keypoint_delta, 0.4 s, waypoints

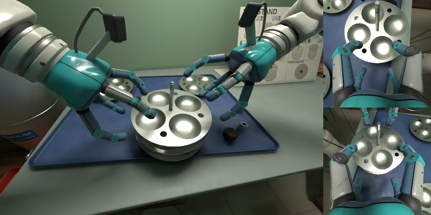R 100 140 198, -74 64 -22, 23 54 81, 110, tips 0 -62 124, 62 0 123, 0 62 123, -62 0 124. L -58 152 156, 58 80 17, 73 -42 -53, 86, tips 0 50 124, 49 0 123, 0 -49 123, -49 0 123. Base. Head -6 42. Camera 257, 0 67 74, 100 0 0

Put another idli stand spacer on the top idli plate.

R513487489531559530526501494t500512500i480500500m500481500r519500500 L480478502496502498506498497t500500500i500500500m500500500r500500500 B500500500
